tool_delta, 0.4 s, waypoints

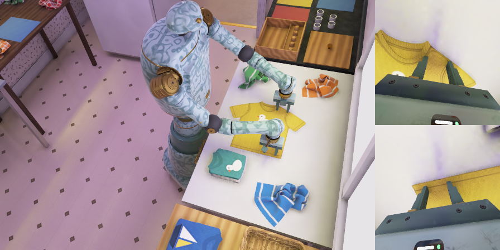R 261 1462 920, 0 100 -1, -93 0 37, 46. L 371 1459 1195, 1 100 -1, 93 -1 -36, 46. Base. Camera 2279, -9 79 61, 99 11 0

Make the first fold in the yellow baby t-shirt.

R500500505 L500499506 B500500500
